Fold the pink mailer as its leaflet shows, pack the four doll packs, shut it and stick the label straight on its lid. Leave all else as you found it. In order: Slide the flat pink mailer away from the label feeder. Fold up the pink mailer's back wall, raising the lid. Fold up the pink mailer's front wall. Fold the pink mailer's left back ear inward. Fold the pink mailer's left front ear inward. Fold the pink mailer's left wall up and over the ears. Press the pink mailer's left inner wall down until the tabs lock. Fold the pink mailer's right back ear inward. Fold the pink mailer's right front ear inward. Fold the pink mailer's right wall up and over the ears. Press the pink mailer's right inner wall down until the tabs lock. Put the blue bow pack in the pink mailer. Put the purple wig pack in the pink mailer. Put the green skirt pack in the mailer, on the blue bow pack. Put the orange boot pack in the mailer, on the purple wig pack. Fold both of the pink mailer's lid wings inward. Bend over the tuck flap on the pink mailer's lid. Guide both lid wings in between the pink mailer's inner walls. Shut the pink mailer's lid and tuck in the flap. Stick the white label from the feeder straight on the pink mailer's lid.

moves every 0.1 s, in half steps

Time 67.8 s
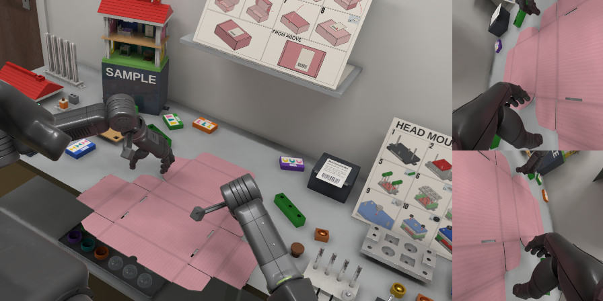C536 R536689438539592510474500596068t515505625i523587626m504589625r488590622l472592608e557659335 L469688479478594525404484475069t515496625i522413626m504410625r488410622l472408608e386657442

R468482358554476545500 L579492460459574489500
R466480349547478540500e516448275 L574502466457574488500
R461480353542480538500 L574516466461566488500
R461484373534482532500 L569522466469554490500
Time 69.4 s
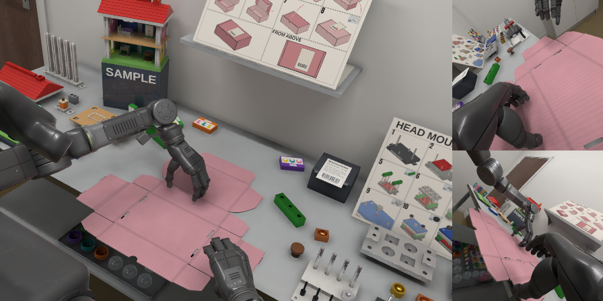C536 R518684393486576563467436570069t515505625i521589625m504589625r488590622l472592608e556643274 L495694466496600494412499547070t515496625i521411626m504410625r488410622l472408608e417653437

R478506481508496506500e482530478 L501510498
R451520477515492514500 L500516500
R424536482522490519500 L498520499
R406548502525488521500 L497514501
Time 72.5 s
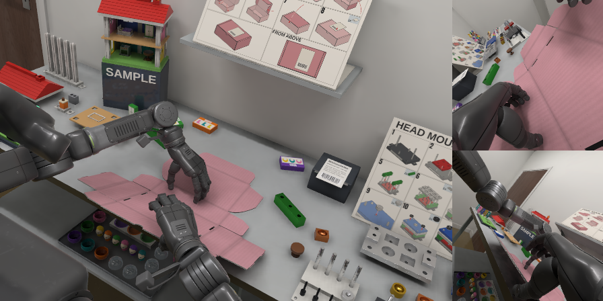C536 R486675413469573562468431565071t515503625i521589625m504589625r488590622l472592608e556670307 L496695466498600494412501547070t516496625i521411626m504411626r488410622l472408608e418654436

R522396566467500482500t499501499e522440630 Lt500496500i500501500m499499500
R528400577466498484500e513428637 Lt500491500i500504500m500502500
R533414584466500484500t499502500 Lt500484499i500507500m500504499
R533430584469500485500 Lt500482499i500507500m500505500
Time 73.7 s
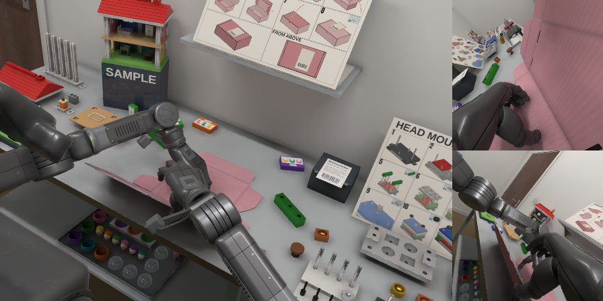C536 R489661419475583551463444574068t515506625i521589625m504589625r488590622l472592608e559661326 L497696466498600494412501547061t515489625i521413626m504413625r488410622l472408608e418654436

R481526465 Lt500505500
Rt499500500
R496498503500498500500
hold
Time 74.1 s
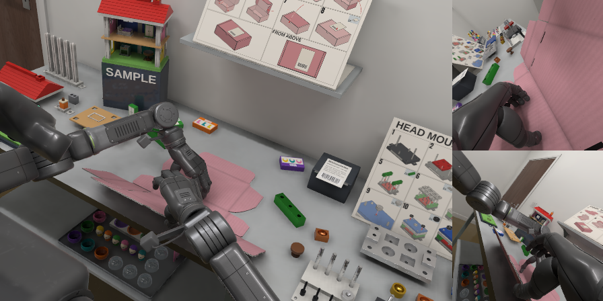C536 R487662417473581553464441572069t514505624i521589625m504589625r488590622l472592608e559664320 L497696466498600494412501547064t515491625i521412626m504413625r488410622l472408608e418654436

Lt500503500
R499498493t501500500 L494508499i500499500
R499492469 L494492499t500504500m500497501
R503484451t501499500i500496500m500497500r500497500l500497501 L487472494t500505500i500498500m500496501r500499500l500499500
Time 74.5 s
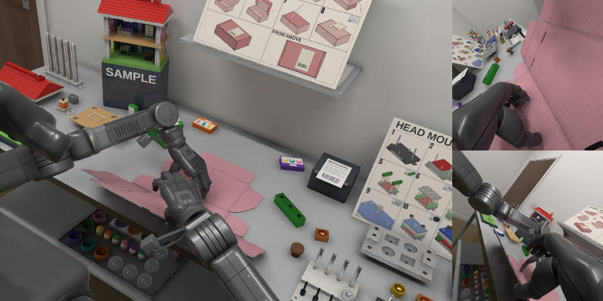C536 R488662414473581552464441572069t515505625i521589625m504589625r488590622l472592608e559663318 L496695466497600494412500547068t515494625i521411626m504411625r488410622l472408608e418654436

R515474467498502499500t500504500m500499500r500493500l500493501 L467442476496500503500t500504500i500497500r500498500
R530466503t501519499i499490500m500495499r500495500l500495501 L444418456496500503500l500499500
R546462544496504498500t502534495i499483499m500491499 L427414443494500504500e415506526
R561462571495504497500t500500499i500499500m500499500 L424424435494500504500e417504520
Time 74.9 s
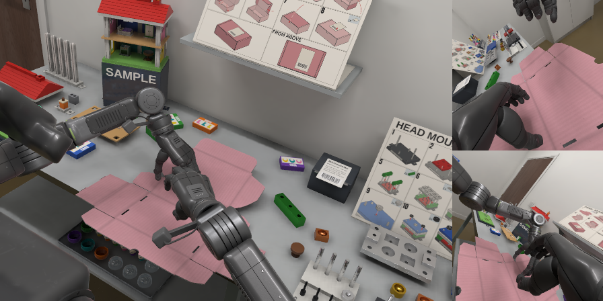C536 R495656416475582552465443574036t516527623i520575625m504582625r488585622l472586609e562658315 L486681458495600492412500547073t515497625i521409626m504409626r488408622l472407608e406655440

R576462592493506497500t499488500i500505500m500500501 L427456421491500505500
R586460603492506498500t499481502 L434492415495500502500
R589464606492506498500i500504500 L453528431509500495500
R591466607492508498500 L472546456527500486500
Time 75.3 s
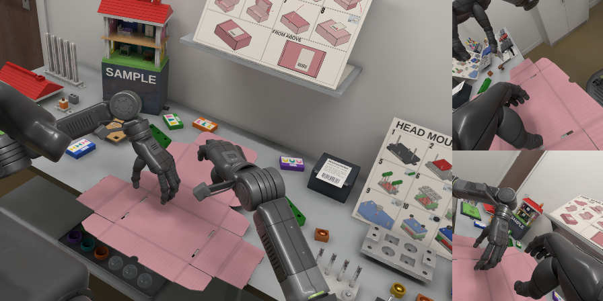C536 R512649436477585548467447578059t515510624i521584625m504584626r488585622l472587609e561653328 L476681444497600495412500547073t515497625i521409626m504409626r488408622l472407608e391661441

R591472607493508497500e485472584 L481548469544500477500
R590476609491510496500 L482542472557502469500
R592484610489510495500 L484540473563502466500
R590494605488512497500 L487540476563502466500
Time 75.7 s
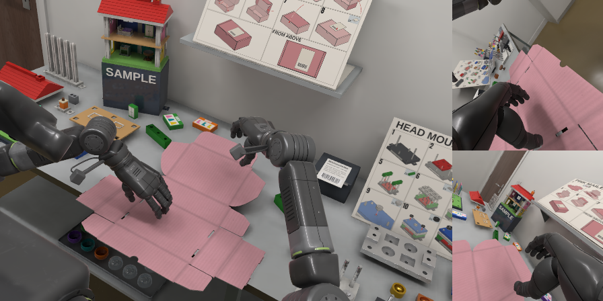C536 R529645457481589543470454584059t515509624i521584625m504584626r488585622l472587609e557647345 L474689441516593532412499547073t515497625i521409626m504409626r488408622l472407608e376669437

R587512597486514496500 L488538479561500465500
R581530585485516495500 L491536482561500465500
R566552562484516492500 L492532485557502469500
R550570539481516493500 L493528488548502474500
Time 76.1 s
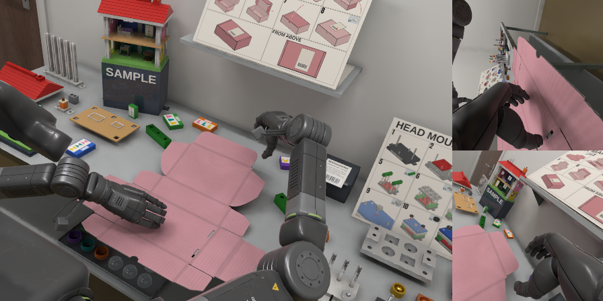C536 R544652472487593534477464590059t515509624i521584625m504584626r488585622l472587609e548641361 L473695439534569564412500548073t515497625i521409626m504409626r488408622l472407608e363679428

R533592514479518492500 L494522490529500485500
R521600497477522493500e493514506 L494520493512500494500
R514596489473524492500e497510501 L497516496i502500500
R511572492473522492500
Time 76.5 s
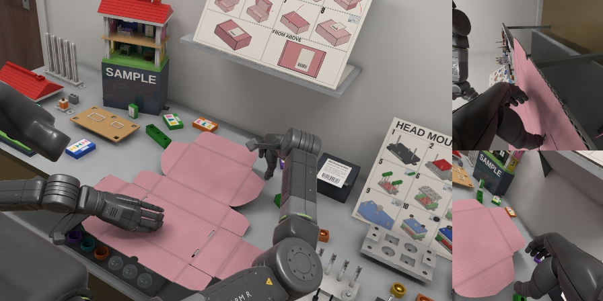C536 R548669472494597522487478597059t515509624i521584625m504584626r488585622l472587609e546643363 L472696438539560570412501548073t515497625i517409625m504409626r488408622l472407608e358683423

R510548502477518493500 L498512499
R510530511483516494500
R507514508490510498500 Li505499500
R503504504496504498500 Li506499500
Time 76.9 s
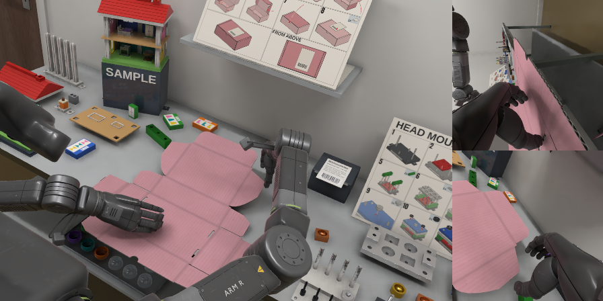C536 R550676473499600509498491600059t515509624i521584625m504584626r488585622l472587609e542642368 L472697438539560570412502548073t514497625i517409625m504409626r488408622l472407608e358683423

R501496498
Lt502501500i507499500
hold
R498514499 Li508499501
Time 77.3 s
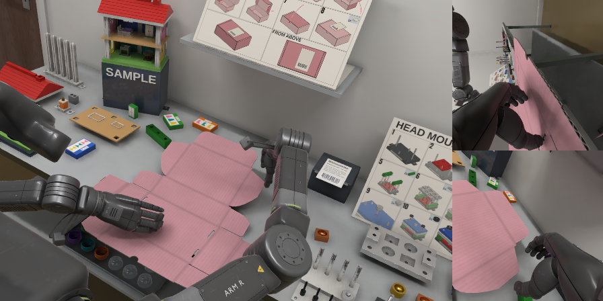C536 R551676473500600509497491600059t515509624i521584625m504584626r488585622l472587609e542642368 L472697438539560570412502548074t514498625i518409625m504409626r488408622l472407608e358683423

R498536499500498500500
R497552496 Li509499501
R496552494 Li509499500
R493528483 Li509499500
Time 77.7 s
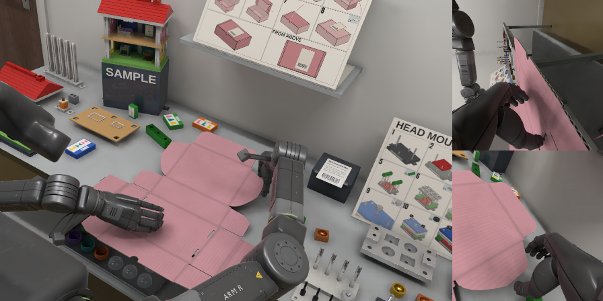C536 R550686472500600509497491600059t515509624i521584625m504584626r488585622l472587609e542646367 L472696438539560570412502548074t516498625i519409625m504409626r488408622l472407608e358683423

R487490472 Li510499500
R477446456 Li510499500
R470416442 Li510499500
R457400422e551466435 Lt499500500i510499500
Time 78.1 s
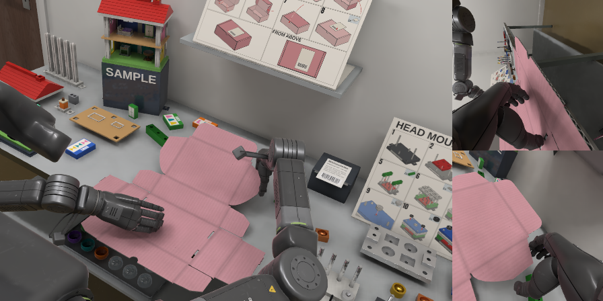C536 R546675463500600510497490599061t515509624i520587625m504584626r488585622l472587609e548646360 L473696438540560570412503548074t516498625i521409625m504409626r488408622l472407608e358683422

R448400404e551464429
R442414393497494501500i502496501e547470425
R442432388497486501500i502495501e539480428
R443452387497478501500i502494501e533488427
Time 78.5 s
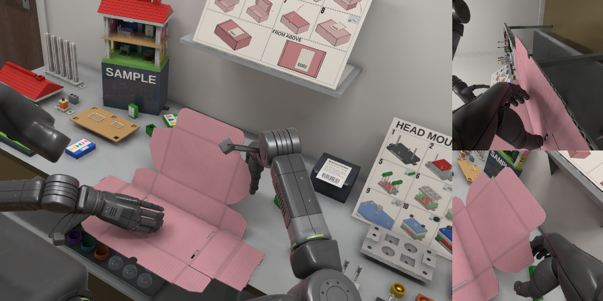C536 R537661446500599510494490599061t515509624i521587625m504584626r488585622l472587609e558640345 L473696438540560570412503548074t515498625i522409625m504409626r488408622l472407608e358683422

R444468385497472501500i501494500e530496423
R446488386500470500500e526504417
R448508387504468502500e523512409
R450524395505470503500 Li508499501
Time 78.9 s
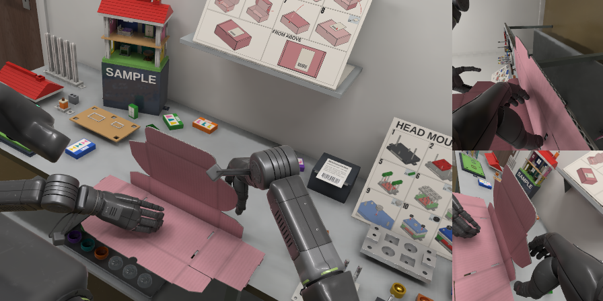C536 R526658424498599511476489596059t515509624i522584625m504584626r488585622l472587609e563640329 L473696438540560569412503548074t515498625i522409625m504409626r488408622l472407608e358683422

R457536404507472503500
R463544420507476503500
R471546435505478504500 Li508498500
R480536457503486504500
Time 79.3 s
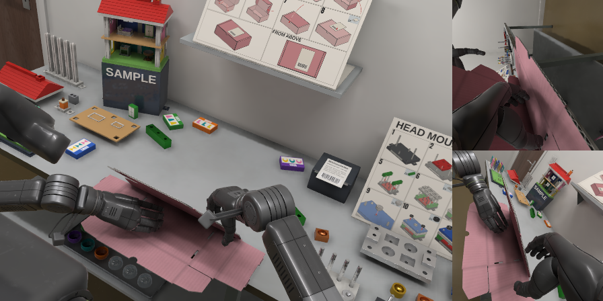C536 R518667407493599515459484590059t515509624i522583625m504584626r488585622l472587609e565644312 L473696438540560570412503548074t515498625i521409626m504409626r488408622l472407608e358683423

R490518480i500498500
R495504496500498500500i500499500
Li507497500
hold
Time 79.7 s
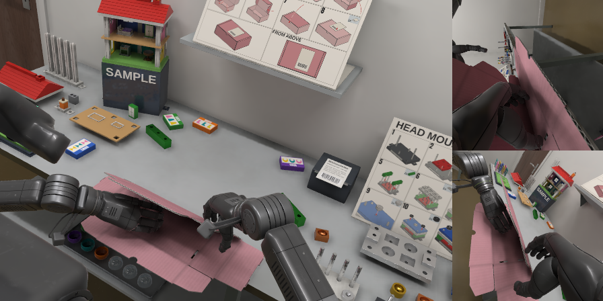C536 R518668405493599515458483589059t515509624i521583625m504584626r488585622l472587609e565644309 L473696438540560570412503548074t515498625i521409626m504409626r488408622l472407608e358683423

R502494505 Li507497499
R511478523498506499500i500501500
R521462545496512498500
R534450569495520497500
